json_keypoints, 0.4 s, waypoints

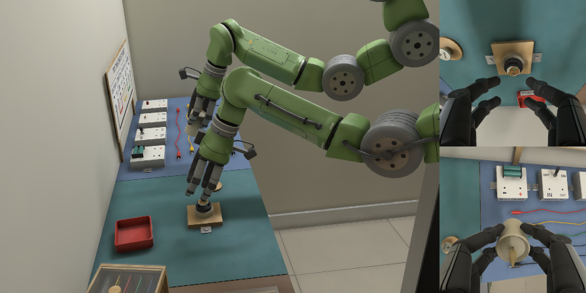R 497 -384 137, 36 -17 -92, -5 -99 16, 22, tips 19 -19 145, 18 19 146, -18 21 145, -18 -20 145. L 519 -97 87, 42 -5 -90, 11 99 0, 38, tips 18 27 147, 18 -27 146, -18 -27 146, -18 27 146. Base. Camera 540 681 569, -9 -89 -44, -99 12 -5
{"right": {"points": [453.0, -363.4, 246.8, 497.6, -363.0, 133.5, 495.7, -404.2, 140.3], "thumb": [18.7, -18.8, 145.2], "index": [18.4, 19.0, 145.7], "middle": [-18.4, 20.8, 145.5], "ring": [-18.4, -20.5, 145.4]}, "left": {"points": [468.4, -91.3, 195.0, 522.5, -67.8, 86.6, 516.0, -125.8, 86.4], "thumb": [18.4, 27.5, 146.6], "index": [18.4, -26.9, 146.4], "middle": [-18.4, -26.9, 146.4], "ring": [-18.4, 26.9, 146.4]}, "base": [0.0, 0.0, 0.000]}

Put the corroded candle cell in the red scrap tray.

{"right": {"points": [453.2, -362.6, 246.4, 497.5, -369.1, 134.3, 496.2, -396.4, 138.8], "thumb": [17.2, 12.4, 129.0], "index": [21.4, -27.0, 115.6], "middle": [-16.4, -25.2, 115.5], "ring": [-16.4, 25.4, 115.5]}, "left": {"points": [470.2, -90.6, 190.5, 523.5, -70.5, 81.7, 517.5, -122.8, 81.8], "thumb": [18.4, 24.5, 145.6], "index": [18.4, -22.9, 145.4], "middle": [-18.4, -22.9, 145.4], "ring": [-18.4, 22.9, 145.4]}, "base": [-0.2, -0.5, 0.000]}
